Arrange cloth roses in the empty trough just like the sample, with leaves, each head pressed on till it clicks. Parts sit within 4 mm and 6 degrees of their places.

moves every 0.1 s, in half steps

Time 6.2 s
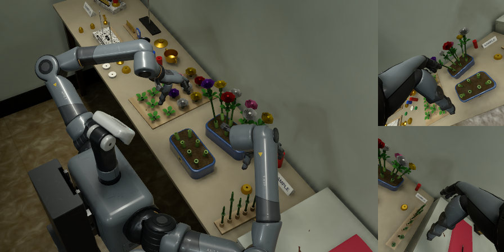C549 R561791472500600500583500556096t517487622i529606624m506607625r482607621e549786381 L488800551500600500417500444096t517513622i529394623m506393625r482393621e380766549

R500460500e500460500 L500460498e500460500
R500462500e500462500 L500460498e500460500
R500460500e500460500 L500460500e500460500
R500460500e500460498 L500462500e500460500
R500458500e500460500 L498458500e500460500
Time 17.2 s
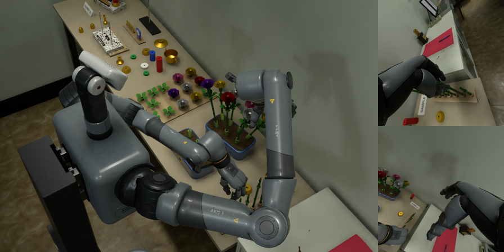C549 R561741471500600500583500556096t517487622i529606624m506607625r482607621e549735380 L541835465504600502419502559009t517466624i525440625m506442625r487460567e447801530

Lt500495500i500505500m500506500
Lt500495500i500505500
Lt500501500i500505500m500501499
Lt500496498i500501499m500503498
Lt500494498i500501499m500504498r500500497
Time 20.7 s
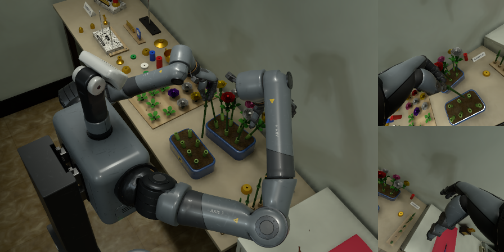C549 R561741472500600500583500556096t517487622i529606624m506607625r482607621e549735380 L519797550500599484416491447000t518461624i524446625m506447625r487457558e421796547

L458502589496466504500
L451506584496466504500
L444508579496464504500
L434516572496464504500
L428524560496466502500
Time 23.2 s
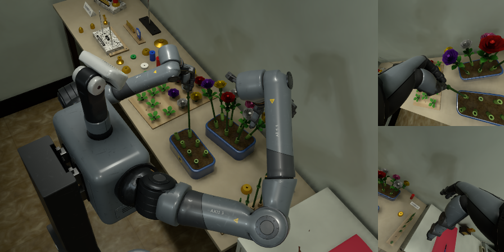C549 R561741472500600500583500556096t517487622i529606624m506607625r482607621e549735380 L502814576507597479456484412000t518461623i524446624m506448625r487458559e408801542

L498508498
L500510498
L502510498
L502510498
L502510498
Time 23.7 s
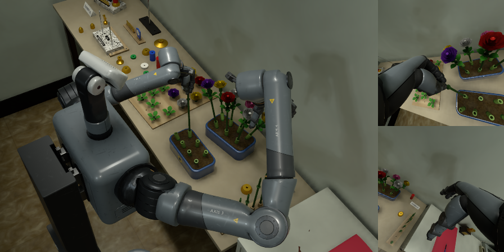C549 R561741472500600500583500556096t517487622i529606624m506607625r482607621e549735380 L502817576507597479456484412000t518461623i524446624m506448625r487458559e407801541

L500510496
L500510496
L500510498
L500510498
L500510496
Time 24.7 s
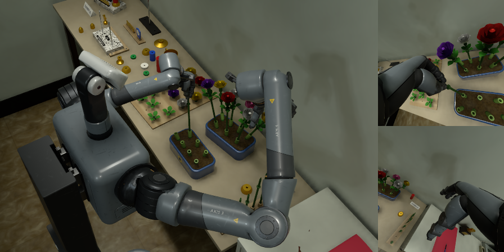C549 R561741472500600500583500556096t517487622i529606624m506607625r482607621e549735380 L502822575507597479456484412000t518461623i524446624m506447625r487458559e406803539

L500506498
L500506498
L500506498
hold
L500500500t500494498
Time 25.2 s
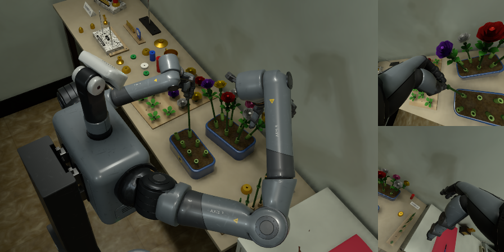C549 R561741471500600500583500556096t517487622i529606624m506607625r482607621e549735380 L502823574507598479456484412000t518461623i524446624m506448625r487458559e405803538

Li500502499r500500499
hold
Lr500499499
hold
hold
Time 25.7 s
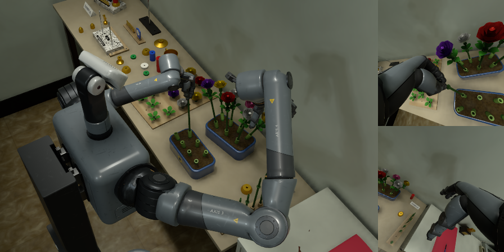C549 R561741471500600500583500556096t517487622i529606624m506607625r482607621e549735380 L502823575507597479456484412000t518460623i524446624m506448625r487458558e406803539

L500500500
Lt499499499i500498500m500499499r500501502
Lt499507500i501492501m500491500r500502506
Lt499512500i501489500m500487500r500502507
Lt499512500i501489500m500488500r500501506
Lt500507500i501494500r500500504
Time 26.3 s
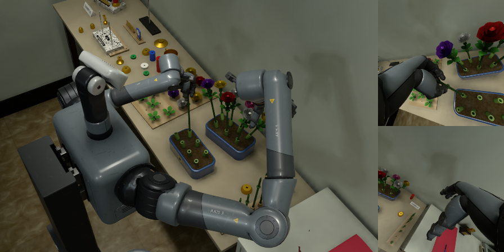C549 R561741472500600500583500556096t517487622i529606624m506607625r482607621e549735380 L503823575507597479456484412014t517468623i525438624m506438625r487460564e406803539

Lm500498500
hold
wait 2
L500496500i500501500
L498478504
L497462508
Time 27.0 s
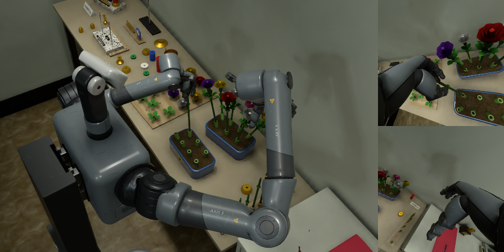C549 R561741472500600500583500556096t517487622i529606624m506607625r482607621e549735380 L502821575507597479456484412022t517473623i525434625m506434624r487460567e406802539

L497456510
L500460504500502500500
L508466483502510500500
L516470460504520498500
L525472439504530498500
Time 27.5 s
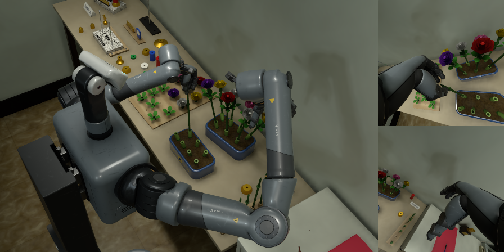C549 R561741472500600500583500556096t517487622i529606624m506607625r482607621e549735380 L504811572506598480449485415022t517473623i525434625m506434624r487460567e408801542

L534472426504536498500
L539476421504536498500
L543480421504536498500
L548486424504538498500
L550490424504538496500
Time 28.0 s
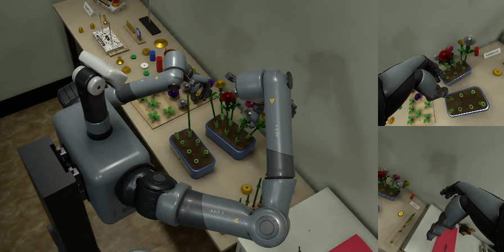C549 R561741471500600500583500556096t517487622i529606624m506607625r482607621e549735380 L514805551501599483423490436022t517473623i525434625m506434624r487460567e415800543

L552496426502538496500
L552500428504536498500
L554502429504536496500
L556504429504538496500
L559508431504538496500
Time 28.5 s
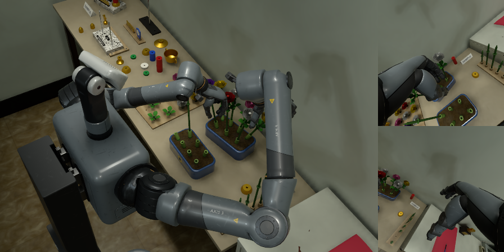C549 R561741471500600500583500556096t517487622i529606624m506607625r482607621e549735380 L528805532499599487406494467022t517473623i525434625m506434624r487460567e427799543

L559510431504536498500
L559512433504536498500
L559514433504536496500
L561516435504536496500
L561516435504538496500
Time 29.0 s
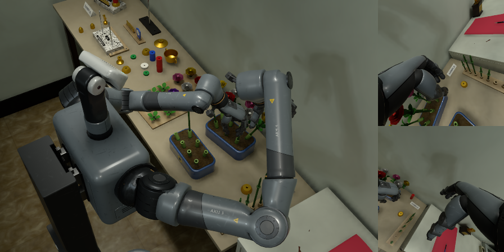C549 R561741472500600500583500556096t517487622i529606624m506607625r482607621e549735380 L543808515497600491400497497022t517473623i525434625m506434624r487460567e442797540

L561518437504538496500
L561520437504536496500
L561522437504536496500
L562522439504536496500
L562524441504536496500
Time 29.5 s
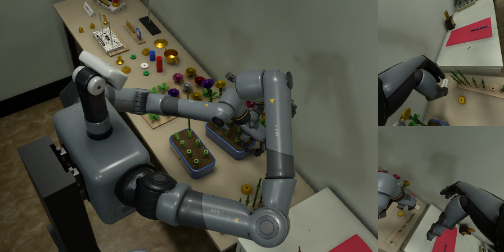C549 R561741472500600500583500556096t517487622i529606624m506607625r482607621e549735380 L561814496498600497406499535022t517473623i525434625m506434624r487460567e458791534

L560526443504536496500
L553526450502532496500e554464476
L544526461502526498500e545460485
L526526479502514498500e525476491
L509526493500506498500
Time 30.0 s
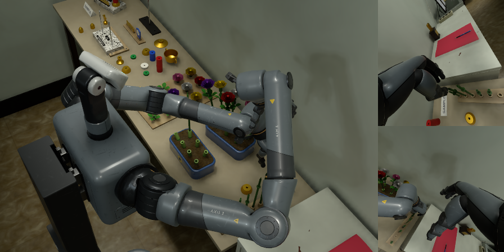C549 R561741471500600500583500556096t517487622i529606624m506607625r482607621e549735380 L574821484499600501418499557022t517473623i525434625m506434624r487460567e471783528

L500516500
hold
hold
hold
L499516506498498498500
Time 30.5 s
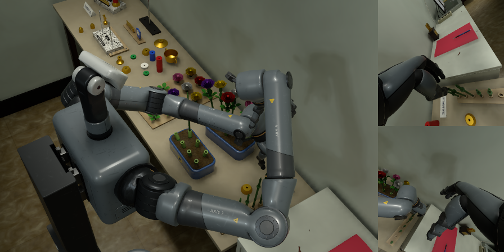C549 R561741472500600500583500556096t517487622i529606624m506607625r482607621e549735380 L574824484500600500419500559022t517473623i525434625m506434624r487460567e471783528

L497532512496498496500
L497540510496500496500
L498540504
L500538500
L502532498
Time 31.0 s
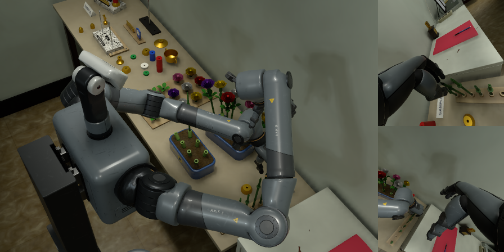C549 R561741472500600500583500556096t517487622i529606624m506607625r482607621e549735380 L574833486502600497419503558022t517473623i525434625m506434624r487460567e468787527

L500520498
hold
hold
hold
hold
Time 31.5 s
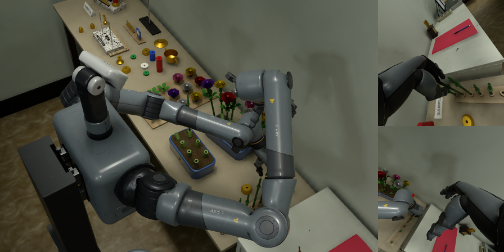C549 R561741472500600500583500556096t517487622i529606624m506607625r482607621e549735380 L574836485502600498419503558022t517473623i525434625m506434624r487460567e468788526

Lt500498500i500502500m500503500
Lt500496500i500505500m500505500
Lm500505500
Lt500497500i500505500m500505500
Lt500497500i500505500m500505500
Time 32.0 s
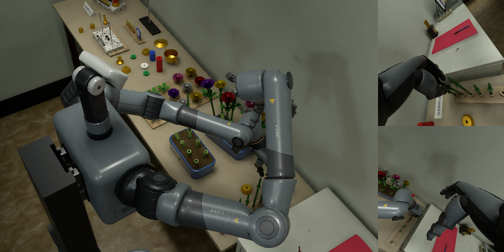C549 R561741471500600500583500556096t517487622i529606624m506607625r482607621e549735380 L574836485502600498419503558012t517469623i525440625m506440625r487460567e468788526

Li500505500m500505500
Lt500497501i500505500m500505500
Lt500497501i500505500m500505500
Lt500496500i500505500m500505500
Lt500494500
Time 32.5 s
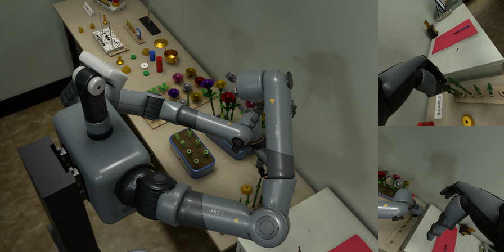C549 R561741471500600500583500556096t517487622i529606624m506607625r482607621e549735380 L574836485502600498419503558001t517465624i524447625m506447625r487460567e468788526

Lt500497500i500501500m500501500
Lt500495499i500502499m500502499r500500499
Lt501491497i500505498m500504498r500500497
Lt501492497
Lt501491497i500506498m500505498r500500497
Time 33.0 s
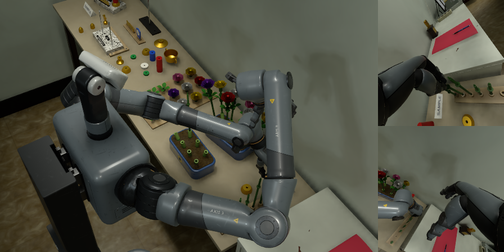C549 R561741471500600500583500556096t517487622i529606624m506607625r482607621e549735380 L574836485502600498419503558000t517462624i524448625m506448625r487459564e468788526

L500496500r500500497
L500480500r500500497
L500464502r500500497
L500454502
L497450506r500500497
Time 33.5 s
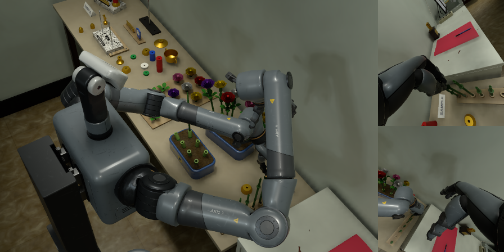C549 R561741471500600500583500556096t517487622i529606624m506607625r482607621e549735380 L574828486502600498419503558000t517462624i524449624m506448625r487459560e469786528

L485442524
L473434543
L463434561r500499498
L456438571
L450442578
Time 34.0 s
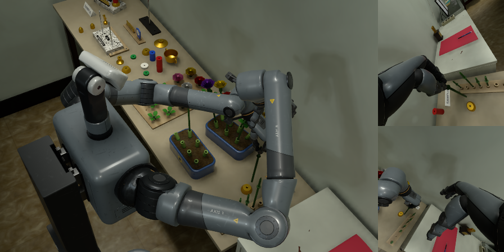C549 R561741472500600500583500556096t517487622i529606624m506607625r482607621e549735380 L565811500503600498419503558000t517462624i524449624m506448625r487459557e462783539

L448446578498500502500r500498499
L446454578
L440464579
L435474582498500504500
L433484582499500506500
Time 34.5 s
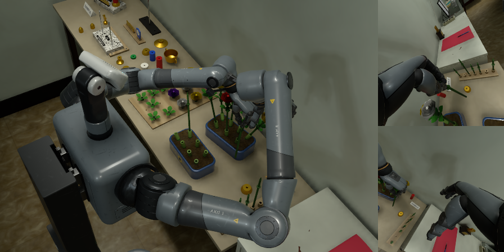C549 R561741471500600500583500556096t517487622i529606624m506607625r482607621e549735380 L549801522501600497418503558000t517462624i524449624m506448625r486457556e448781551

L433490584
L435492584498502504500
L435496586499502506500
L435498586
L435502584500500504500
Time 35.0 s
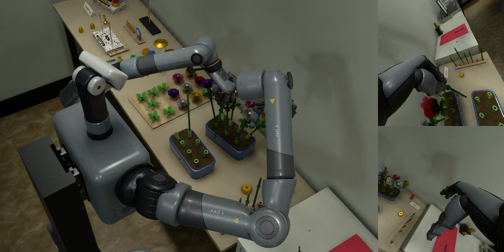C549 R561741472500600500583500556096t517487622i529606624m506607625r482607621e549735380 L532800545498600497419500558000t517462624i524449624m506448625r486457556e431779558

L437508582500500504500
L444520571501500506500
L454532556
L473538531
L489538511500500502500
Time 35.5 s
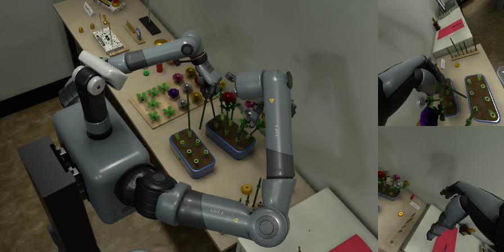C549 R561741472500600500583500556096t517487622i529606624m506607625r482607621e549735380 L520807559495600497419498558000t517462624i524449624m506449625r486457556e420778560

L498524500
hold
hold
hold
L493502489498500498500
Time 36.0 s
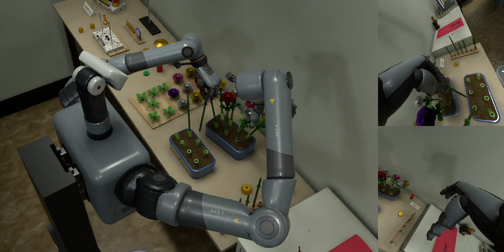C549 R561741472500600500583500556096t517487622i529606624m506607625r482607621e549735380 L520809559495600497419498558000t517462624i524449624m506449625r486457556e420779559

L487506475498500496500e473504497
L483508470499500494500
L483510470499498494500
L487514477498498496500
L494516487498500498500
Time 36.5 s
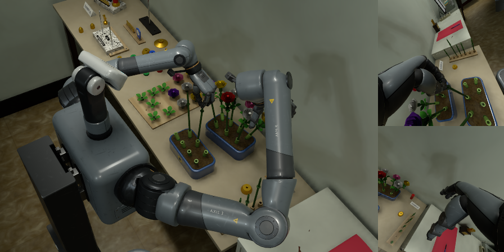C549 R561741471500600500583500556096t517487622i529606624m506607625r482607621e549735380 L516812552499600495418502558000t517462624i524449624m506449625r486457556e412782558

L500512496
L500506500
hold
hold
hold
